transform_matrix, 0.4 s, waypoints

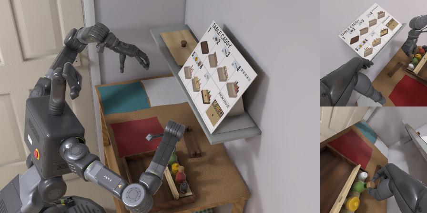R 477 -308 149, 17 -7 -98, 39 92 0, 9, tips 16 29 124, 16 61 126, 7 46 63, -10 43 56, -22 42 51. L 450 -10 393, 20 -16 -97, -77 58 -26, 96, tips 15 12 123, 21 -106 124, 4 -106 125, -13 -107 122, -28 -104 102. Base. Camera -270 -1378 1468, 41 65 -64, 86 -52 2
right matrix: -0.907 0.388 0.165 0.477 0.382 0.922 -0.069 -0.308 -0.179 0.001 -0.984 0.149; gripper: 0.009; thumb: 0.016 0.029 0.124; index: 0.016 0.061 0.126; middle: 0.007 0.046 0.063; ring: -0.010 0.043 0.056; little: -0.022 0.042 0.051
left matrix: -0.601 -0.773 0.205 0.450 -0.799 0.580 -0.155 -0.010 0.001 -0.257 -0.966 0.393; gripper: 0.096; thumb: 0.015 0.012 0.123; index: 0.021 -0.106 0.124; middle: 0.004 -0.106 0.125; ring: -0.013 -0.107 0.122; little: -0.028 -0.104 0.102
base: 0.000 0.000 0.000

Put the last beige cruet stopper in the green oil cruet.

right matrix: -0.895 0.417 0.158 0.476 0.410 0.909 -0.076 -0.309 -0.175 -0.003 -0.985 0.140; gripper: 0.000; thumb: 0.018 0.052 0.117; index: 0.019 0.039 0.116; ring: -0.011 0.043 0.056; little: -0.021 0.041 0.051
left matrix: -0.601 -0.773 0.205 0.450 -0.799 0.580 -0.156 -0.010 0.001 -0.257 -0.966 0.393
